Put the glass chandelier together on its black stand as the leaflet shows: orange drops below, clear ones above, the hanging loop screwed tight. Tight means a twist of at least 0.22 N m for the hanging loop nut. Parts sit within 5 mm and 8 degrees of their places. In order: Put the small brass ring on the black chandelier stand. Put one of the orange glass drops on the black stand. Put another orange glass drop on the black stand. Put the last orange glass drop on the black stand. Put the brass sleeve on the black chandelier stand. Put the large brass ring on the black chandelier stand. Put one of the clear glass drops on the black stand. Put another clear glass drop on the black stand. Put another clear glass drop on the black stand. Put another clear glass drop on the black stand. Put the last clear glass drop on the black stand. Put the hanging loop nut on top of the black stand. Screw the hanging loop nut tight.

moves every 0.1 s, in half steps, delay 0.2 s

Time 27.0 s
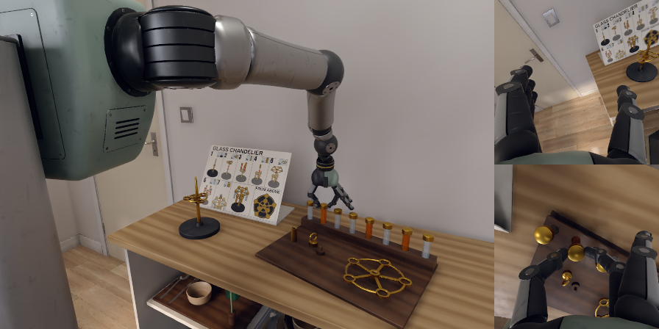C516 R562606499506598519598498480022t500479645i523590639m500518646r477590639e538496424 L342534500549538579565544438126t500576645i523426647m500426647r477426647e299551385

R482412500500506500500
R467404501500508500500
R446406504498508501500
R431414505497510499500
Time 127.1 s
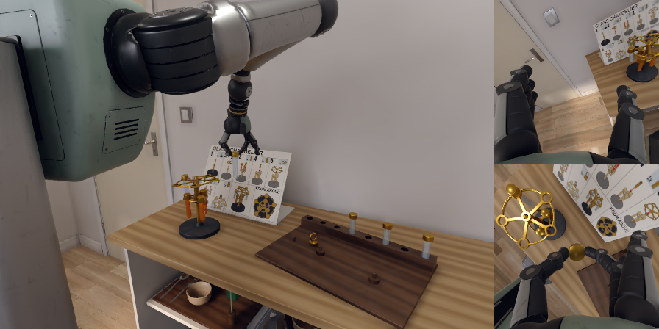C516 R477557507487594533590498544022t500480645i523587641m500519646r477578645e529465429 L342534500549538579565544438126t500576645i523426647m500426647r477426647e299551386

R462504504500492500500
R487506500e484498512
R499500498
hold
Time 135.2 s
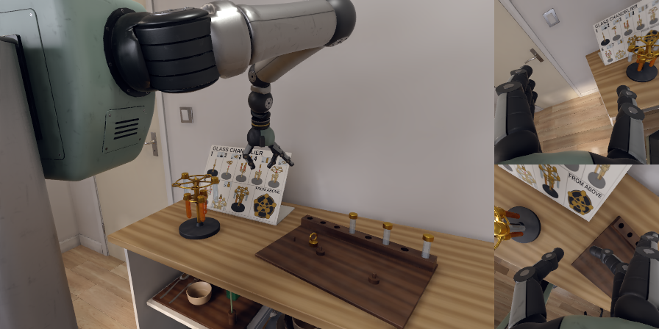C516 R511571497502596529600498499041t500470645i523598634m500528647r477602629e542472416 L342534500549538579565544438126t500576645i523426647m500426647r477426647e299551385

R601524474496532500500
R599526475497530499500
R599528475497530499500e519532475
R597528474496530500500e516536479
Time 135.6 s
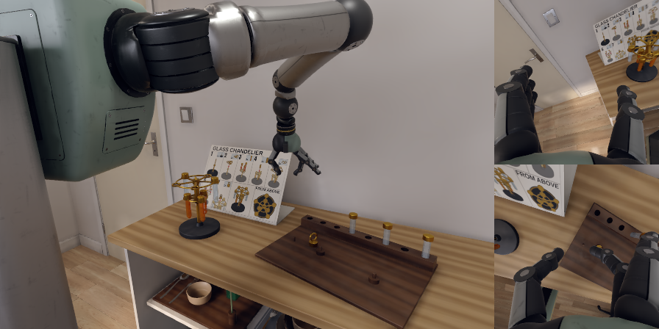C516 R533576492508596525597498476041t500470645i523598634m500528647r477602629e547476409 L342534500549538579565544438126t500576645i523426647m500426647r477426647e299551386

R597530474496530500500e511530486
R597532474496530502500e505518493
R595534475498530501500e502518499
R595536475498530501500e500526504
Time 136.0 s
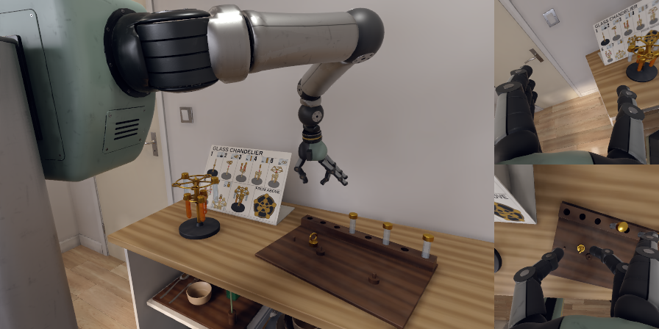C516 R558584486512597519588498452041t500470645i523598634m500528647r477602629e550482405 L342534500549538579565544438126t500576645i523426647m500426647r477426647e299551386

R593540476496532502500
R591544477496532502500
R573542481498526501500
R546534488499518498500
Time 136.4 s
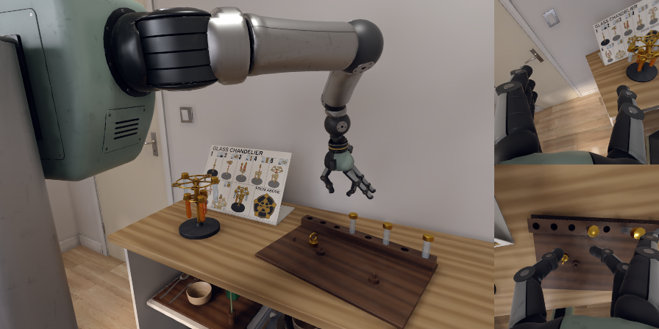C516 R576593481514598514576498435041t500470645i523598634m500528647r477602629e549488407 L342534500549538579565544438126t500576645i523426647m500426647r477426647e299551385

R520520495499510498500
R504506496
hold
hold
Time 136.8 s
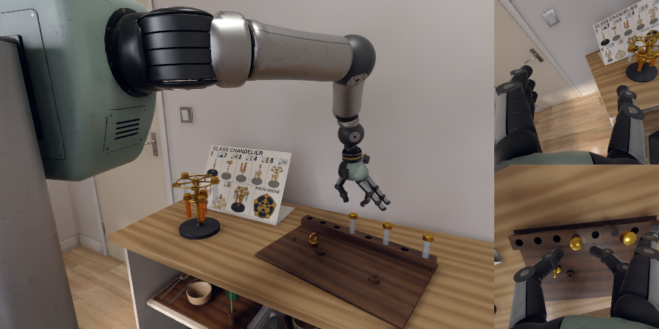C516 R582598480515598511570498429041t500470645i523598634m500528647r477602629e548492409 L342534500549538579565544438126t500576645i523426647m500426647r477426647e299551385

hold
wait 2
R498498501
hold
hold
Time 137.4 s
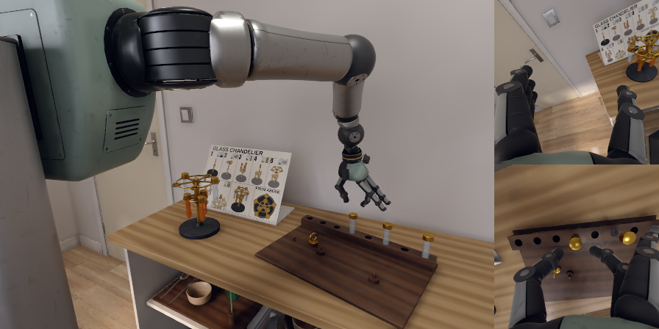C516 R582598480515598512570498429041t500470645i523598634m500528647r477602629e548492409 L342534500549538579565544438126t500576645i523426647m500426647r477426647e299551385

hold
R497522499
R497544499t500502500m500498500
R499548498t500505500m500495500
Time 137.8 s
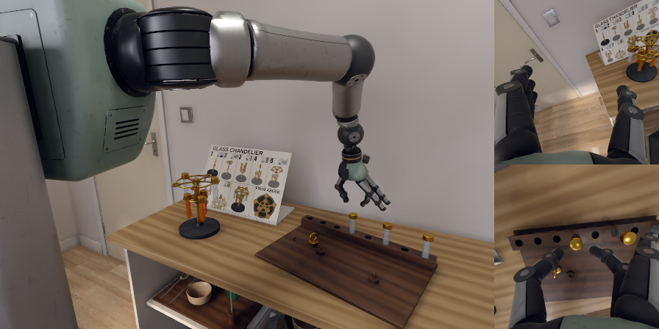C516 R582600480515598512570498429041t500470645i523598634m500528647r477602629e547494410 L342534500549538579565544438126t500576645i523426647m500426647r477426647e299551385

R499538498
R499526498t500505500m500495500
R496516497t500505500m500495500
Rt500505500m500495500
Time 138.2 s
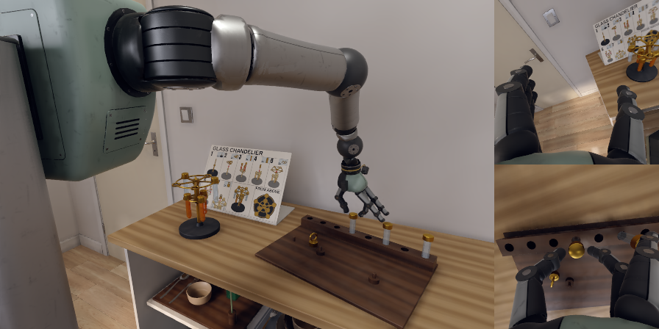C516 R582609480515598511570497429031t500475645i523598634m500524647r477602629e545499413 L342534500549538579565544438126t500576645i523426647m500426647r477426647e299551385

Rt500505500m500495500
R499498498t500502500m500498500
Rt500503499i500504496m500494498r500499501
Rt500507498i500502499m500489496r500495504
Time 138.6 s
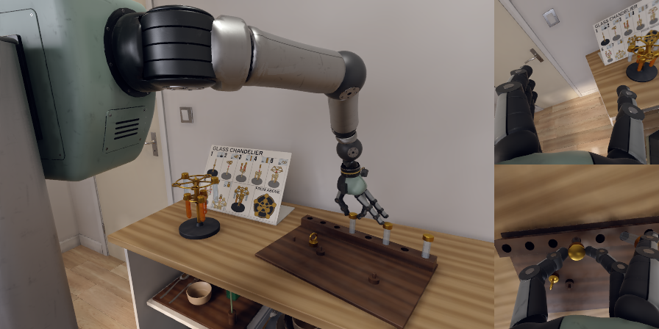C516 R582610480515598512570498429025t500478645i523598634m500521647r477602629e545500413 L342534500549538579565544438126t500576645i523426647m500426647r477426647e299551385

Rt500509496i500498502m500485494r500494505
R499496498i500495504r500494505
R499478498t500510497i500493505m500485495r500494505
R499458498i500494504r500493505
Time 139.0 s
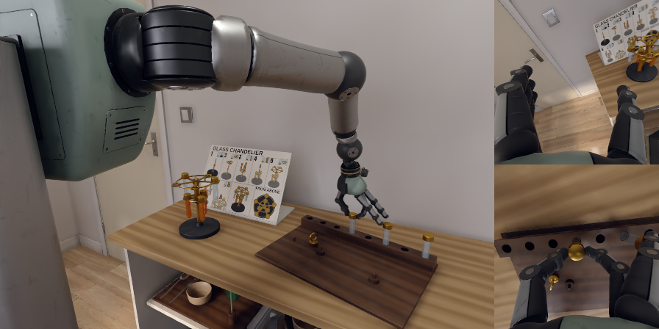C516 R582609480515598511570497429022t500479644i523595636m500519646r477596634e545500413 L342534500549538579565544438126t500576645i523426647m500426647r477426647e299551385

R491440500i500496503r500493505
R478432500500498500500i500495503r500493504
R447434506500496500500i500495503r500493504
R416442511500494500500i500497502r500493504
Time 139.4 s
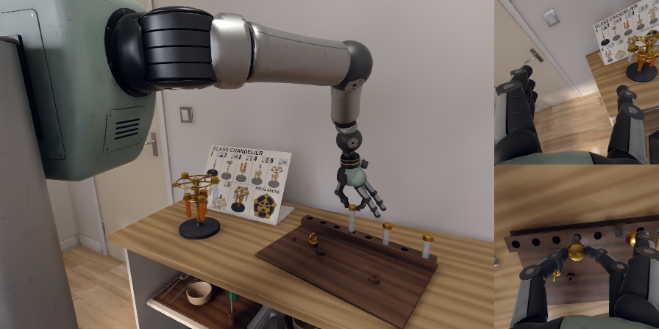C516 R579597481515598512571498429022t500479645i523588640m500519646r477588640e548493409 L342534500549538579565544438126t500576645i523426647m500426647r477426647e299551385

R401450511i500497502r500493504
R397452513500496500500
R397456513498494501500i500499500r500496502
R395456514499494503500e487472522
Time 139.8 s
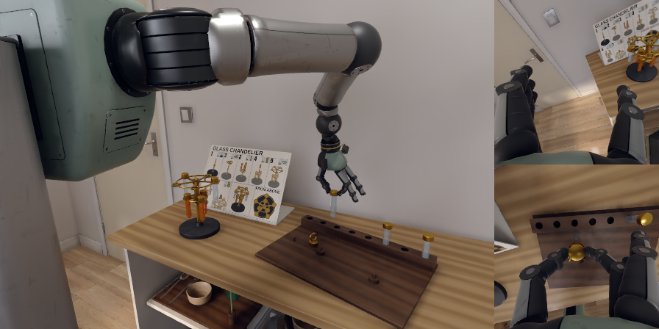C516 R560587483515598513573497431022t500479645i523585642m500519646r477581644e549486407 L342534500549538579565544438126t500576645i523426647m500426647r477426647e299551385

R396458511501496502500
R394458512500496500500i500497501r500498501
R396460511498494501500
R394462515498494501500i500495502
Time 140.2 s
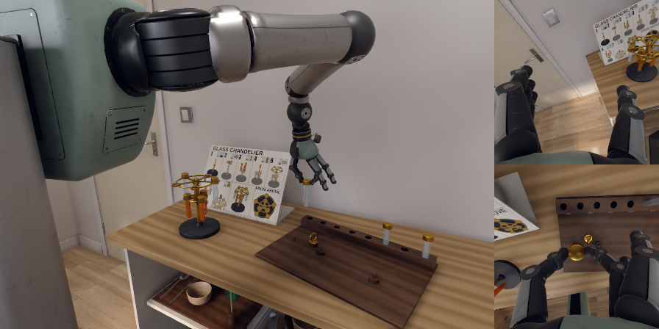C516 R538578486515598513575498434022t500479645i523584642m500519646r477579645e546481411 L342534500549538579565544438126t500576645i523426647m500426647r477426647e299551385

R395462514500496500500i500495502
R395462514500496500500
R395464514501494502500e453466550
R393466513501494502500e442452554
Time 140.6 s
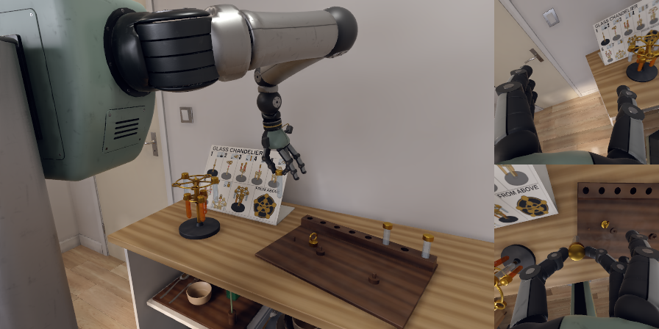C516 R515570490514598514578498437022t500479645i523579645m500519646r477578645e539477421 L342534500549538579565544438126t500576645i523426647m500426647r477426647e299551385

R394464512500494500500e432440552
R396466511e431456550
R393466513500496500500e427462547
R393470513498494501500e422464545
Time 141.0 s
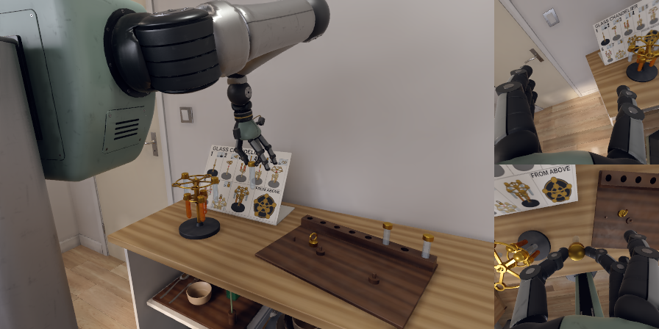C516 R491563493514598515580498440022t500479645i523578645m500519646r477578645e526466432 L342534500549538579565544438126t500576645i523426647m500426647r477426647e299551386

R395470514501494502500e420470542
R394472512501494502500e420478537
R394472512501494502500e411468531
R393476513500494500500e405474529
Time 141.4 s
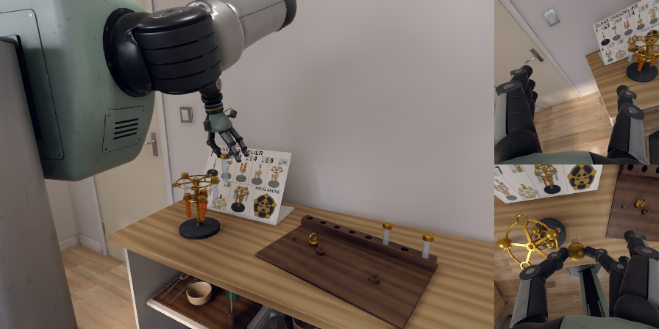C516 R468557497513598515583498444022t500479645i523578645m500519646r477578645e509459441 L342534500549538579565544438126t500576645i523426647m500426647r477426647e299551385

R393480513500496500500e407490528
R390486512501496502500
R394498512501494502500
R401510511
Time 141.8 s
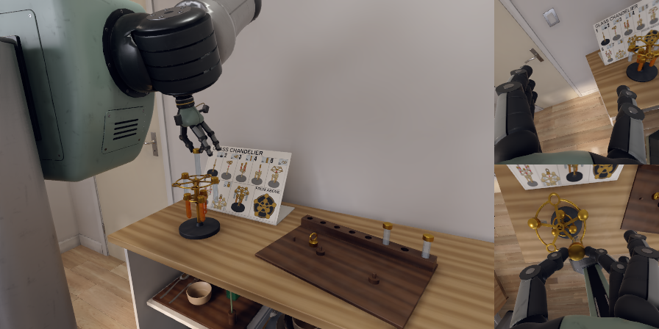C516 R444553500512598515585498447022t500479645i523578645m500519646r477578645e489455447 L342534500549538579565544438126t500576645i523426647m500426647r477426647e299551386

R434520506500496500500
R467524501
R491516500
hold
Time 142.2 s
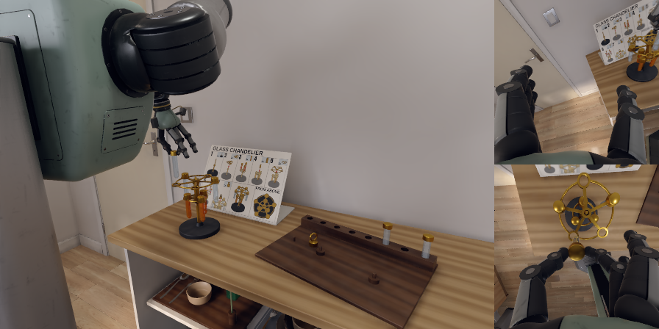C516 R428558503512598515586497449022t500479645i523578645m500519646r477578645e475460450 L342534500549538579565544438126t500576645i523426647m500426647r477426647e299551386

hold
hold
R500498496
hold
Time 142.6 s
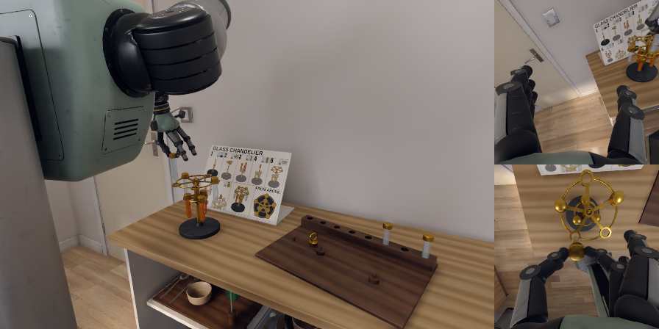C516 R428558503512598515586498449022t500479645i523578645m500519646r477578645e474460450 L342534500549538579565544438126t500576645i523426647m500426647r477426647e299551386

R502506499
R503520501
R503530501
R502532499
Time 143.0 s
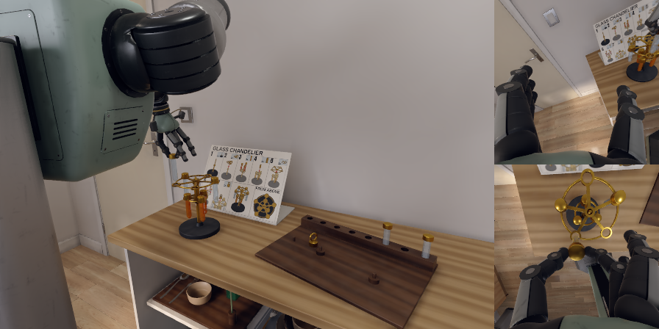C516 R428560503512598515586498449022t500479645i523578645m500519646r477578645e474462451 L342534500549538579565544438126t500576645i523426647m500426647r477426647e299551386

R501528497
R502528495
R503534496
R503546496
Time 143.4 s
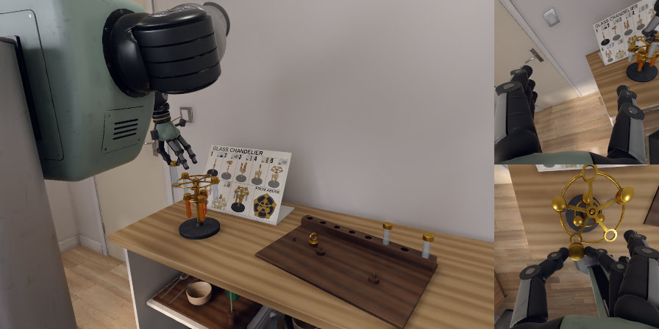C516 R428568503512598515586498449022t500479645i523578645m500519646r477578645e474466452 L342534500549538579565544438126t500576645i523426647m500426647r477426647e299551386

R501550497
R501544497
R501534497
R501526497
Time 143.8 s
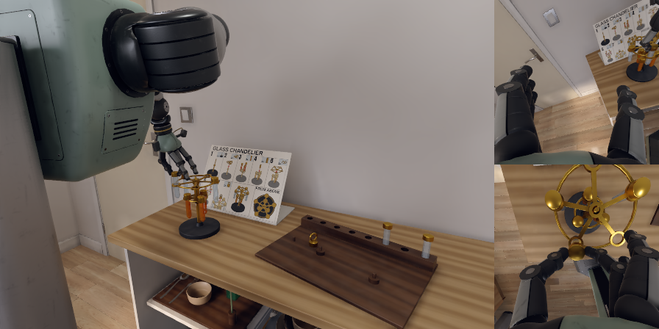C516 R428578503512598515586498449022t500479645i523578645m500519646r477578645e472473454 L342534500549538579565544438126t500576645i523426647m500426647r477426647e299551386

R500518496
R502510495
R503504496
hold
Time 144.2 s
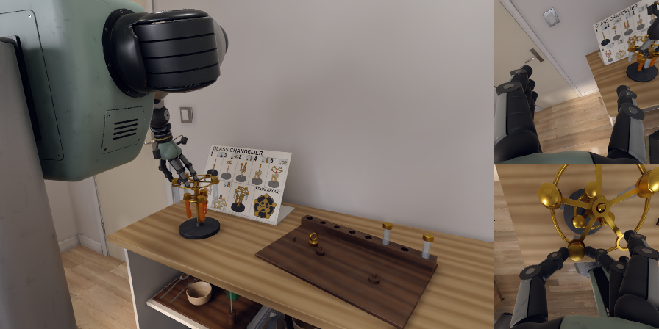C516 R428582503512598515586498449022t500479645i523578645m500519646r477578645e472476454 L342534500549538579565544438126t500576645i523426647m500426647r477426647e299551386

hold
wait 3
R503498496
R504498496
hold
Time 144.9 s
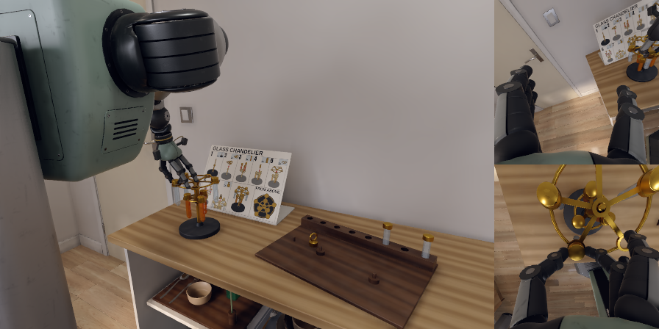C516 R428583503512598515586498449022t500479645i523578645m500519646r477578645e472476454 L342534500549538579565544438126t500576645i523426647m500426647r477426647e299551386

hold
R501496497
hold
R501498497
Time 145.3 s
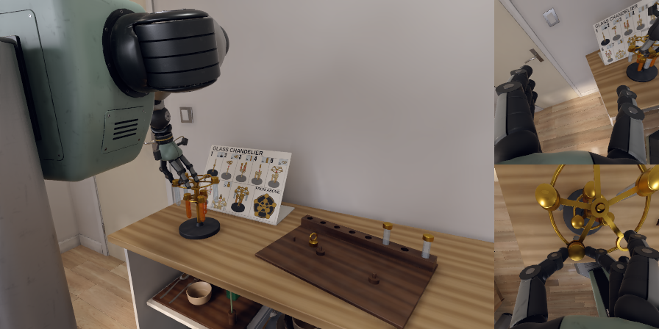C516 R428583503512598515586498449022t500479645i523578645m500519646r477578645e472476454 L342534500549538579565544438126t500576645i523426647m500426647r477426647e299551386

R501500497
hold
R503500496
R503500496
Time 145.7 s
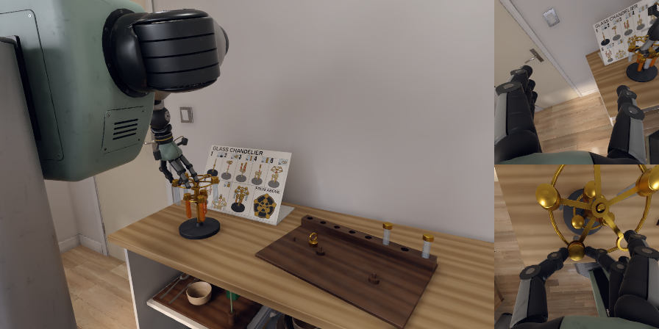C516 R428583503512598515586498449022t500479645i523578645m500519646r477578645e472476455 L342534500549538579565544438126t500576645i523426647m500426647r477426647e299551386

hold
R501500497
hold
R501498497
hold
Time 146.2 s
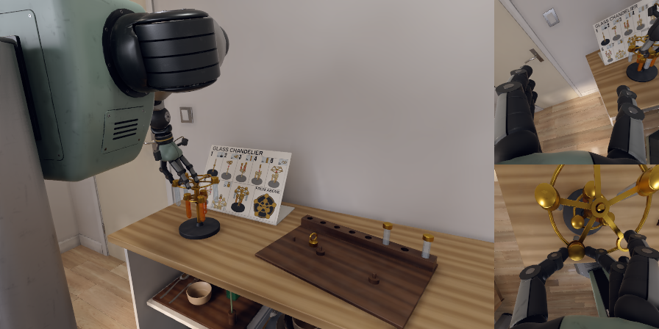C516 R428583503512598515586498449022t500479645i523578645m500519646r477578645e472476455 L342534500549538579565544438126t500576645i523426647m500426647r477426647e299551386

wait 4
Rm500486496
Rt500505498m500493498
Rt500499500m500499500
Rm500501500
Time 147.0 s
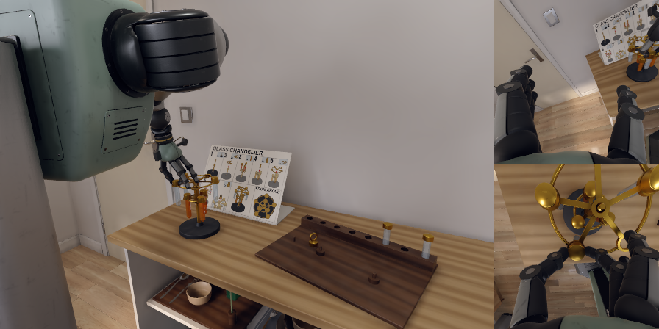C516 R428583503512598515586498449023t500479645i523578645m500519647r477578645e472476455 L342534500549538579565544438126t500576645i523426647m500426647r477426647e299551386

Rt500499500
Rm500501500
Rt500498500m500501500
Rt500494500i500503499m500505500r500503499
Ri500512494m500505500r500513492
Ri500514492r500514492
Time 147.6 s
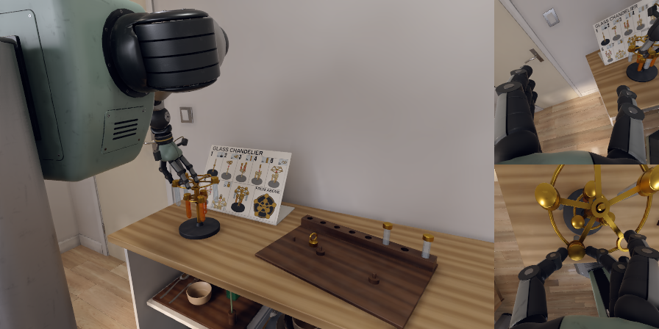C516 R428583503512598515586498449029t500476645i523578645m500522647r477579645e472476455 L342534500549538579565544438126t500576645i523426647m500426647r477426647e299551386

Rt500498500i500514492r500514492
Ri500513491r500512491
Ri500510492r500509493
Rr500504497
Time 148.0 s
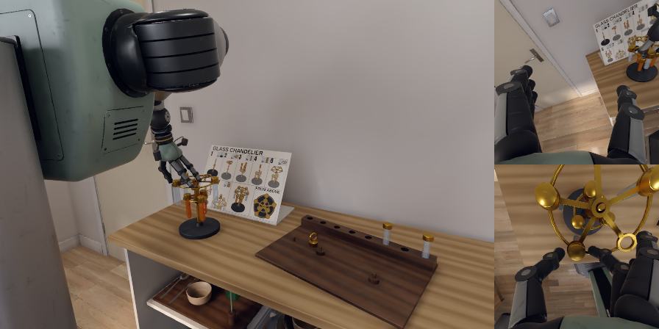C516 R428583503512598515586498449037t500472645i523596635m500526647r477596635e472476455 L342534500549538579565544438126t500576645i523426647m500426647r477426647e299551386

Rr500504497
Ri500505496r500504496
Rr500503497
Rr500503497
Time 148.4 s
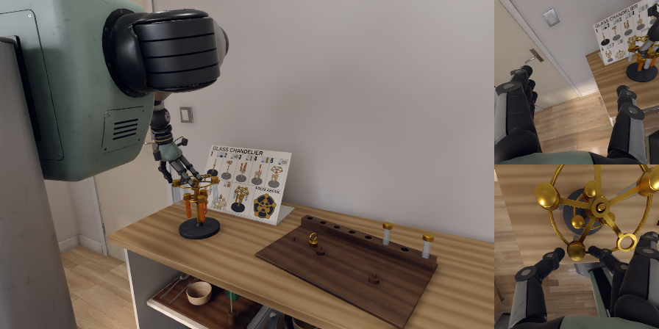C516 R428583503512598515586498449037t500472645i523598634m500526647r477600632e472476455 L342534500549538579565544438126t500576645i523426647m500426647r477426647e299551386

R503482496i500503497r500504496
R503456496
R525438492502502499500t500498500i500502498m500502500
R558436482502504499500i500503497
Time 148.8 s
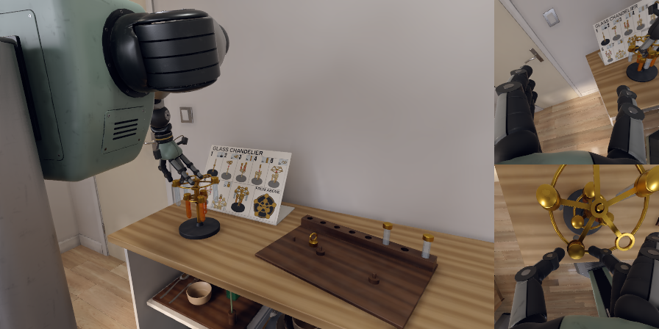C516 R429577503512598516586498449037t500472645i523600632m500526647r477600632e473474454 L342534500549538579565544438126t500576645i523426647m500426647r477426647e299551386

R589450476502504499500t500499500
R605470472502504499500
R609486472502506499500
R606494472504506498500i500503498
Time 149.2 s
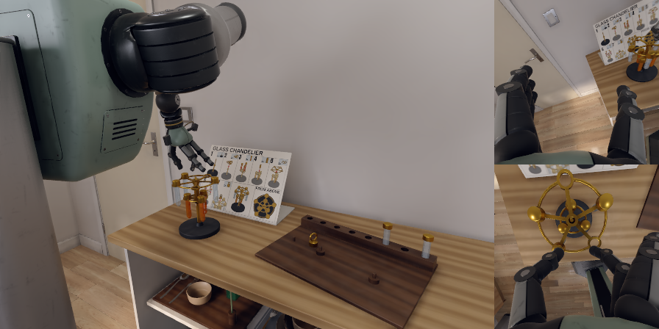C516 R445569499513598517585498447040t500471645i523600631m500528647r477600632e490465450 L342534500549538579565544438126t500576645i523426647m500426647r477426647e299551386

R608498471503506496500
R606502472501504497500e577490462
R608506471501504497500e575492458
R608508471502506499500e573498455
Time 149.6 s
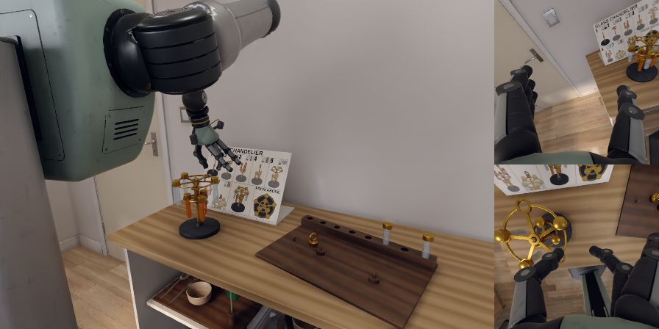C516 R469568493515597518582498443040t500471645i523602630m500528647r477600632e509462442 L342534500549538579565544438126t500576645i523426647m500426647r477426647e299551386

R608510471502506499500
R606510472504504498500e577522448
R608512471503504496500e581532442
R608514471503506496500e578540437
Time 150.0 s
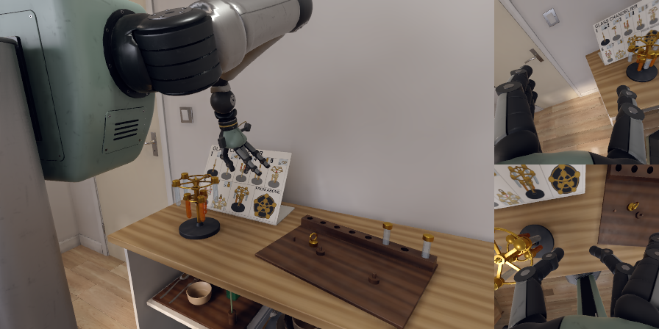C516 R492570488517597520580498440040t500471645i523603629m500528647r477600632e526463431 L342534500549538579565544438126t500576645i523426647m500426647r477426647e299551386

R606514472502506499500e570540434
R606514472502506499500
R606516472503504496500e555532430
R605518472503504496500e548538434
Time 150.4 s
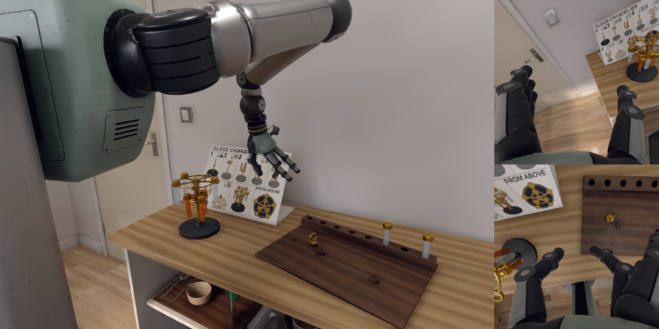C516 R515574482518596520578498437040t500471645i523603629m500528647r477600632e542471416 L342534500549538579565544438126t500576645i523426647m500426647r477426647e299551386

R606520472503506496500
R605520472504506498500
R603520473504506498500e530536438
R605520472
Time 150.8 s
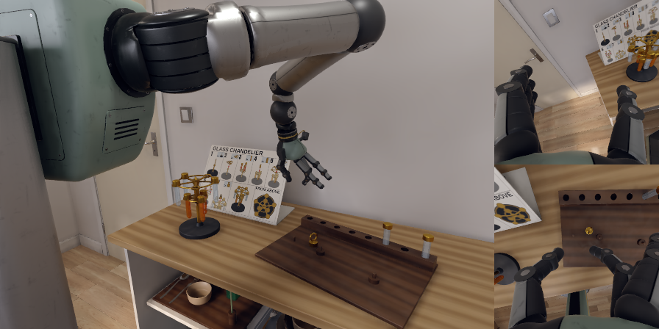C516 R542579475521595521575498434040t500471645i523603629m500528647r477600632e551478401 L342534500549538579565544438126t500576645i523426647m500426647r477426647e299551386

R604522471501504497500
R605524472503506496500
R603524473503506496500
R601524474504504498500
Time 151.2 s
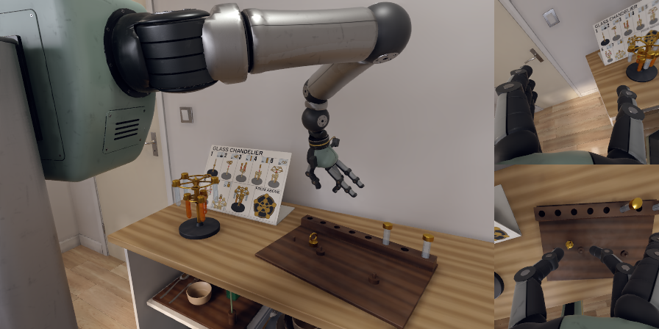C516 R562584470523595521573498431040t500471645i523603629m500528647r477600632e555484389 L342534500549538579565544438126t500576645i523426647m500426647r477426647e299551386

R602528472504506498500
R600528472503506496500
R600532472503506496500
R597536474503504496500
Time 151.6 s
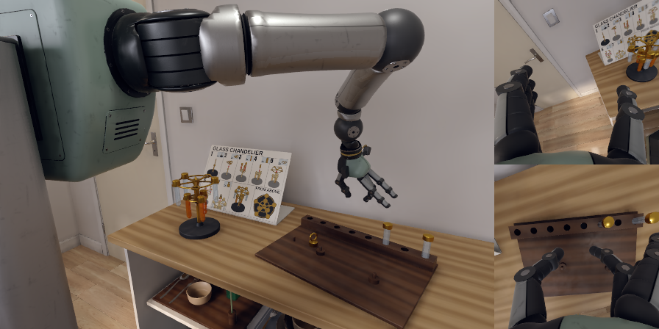C516 R585590465525594522570498428040t500471645i523603629m500528647r477600632e557488384 L342534500549538579565544438126t500576645i523426647m500426647r477426647e299551386

R579534479503504496500
R547526488
R523516493
hold
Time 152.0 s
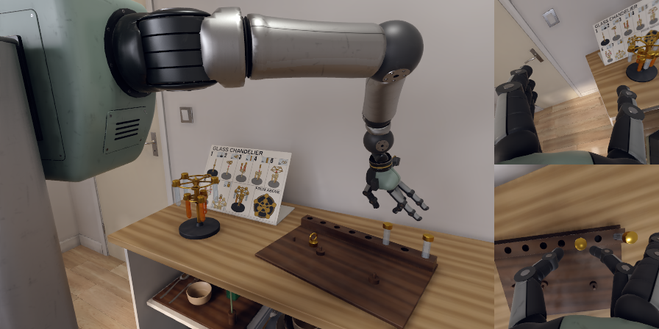C516 R602597461527594523568498426040t500471645i523603629m500528647r477600632e557492385 L342534500549538579565544438126t500576645i523426647m500426647r477426647e299551386

hold
hold
hold
hold
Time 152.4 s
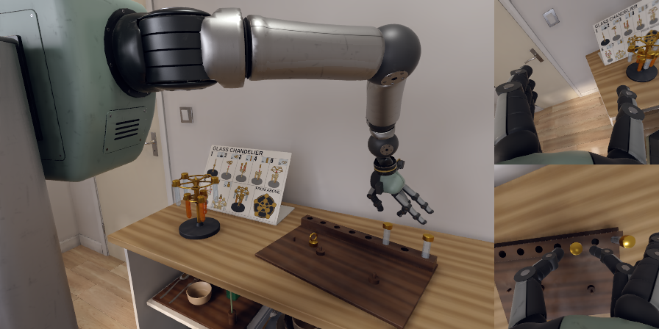C516 R603598460528593523568498426040t500471645i523603629m500528647r477600632e556492385 L342534500549538579565544438126t500576645i523426647m500426647r477426647e299551386

R497498499
R496498500
R496498500
hold
R497498499
hold
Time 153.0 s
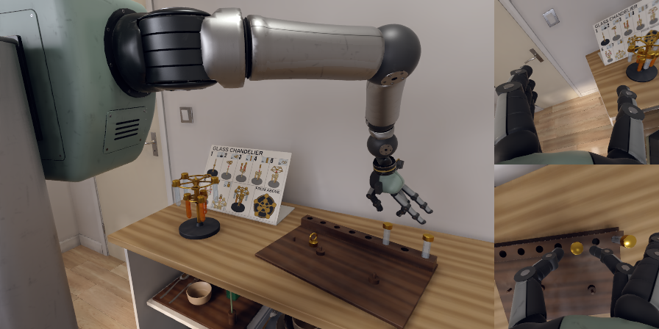C516 R602598461528593523568498426040t500471645i523603629m500528647r477600632e556492385 L342534500549538579565544438126t500576645i523426647m500426647r477426647e299551386

R498504496
R497522495500502500500
R497540495t500503500m500497500r500503497
R498544496t500505500m500494500
R498538496t500505500
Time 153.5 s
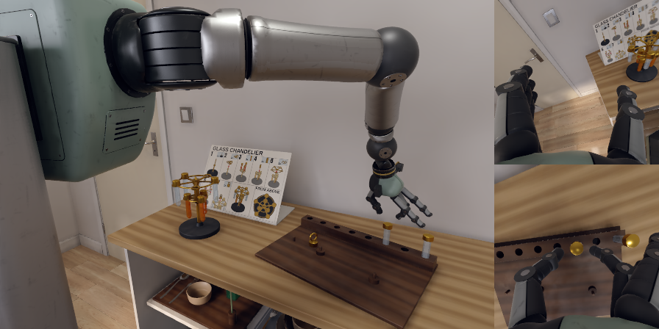C516 R602603460528593522567498426039t500471645i523603629m500528647r477600632e556495387 L342534500549538579565544438126t500576645i523426647m500426647r477426647e299551386

R496524497t500505500m500494500
R499514498t500505500m500494500
Rt500505500m500494500
Rt500505500m500494500
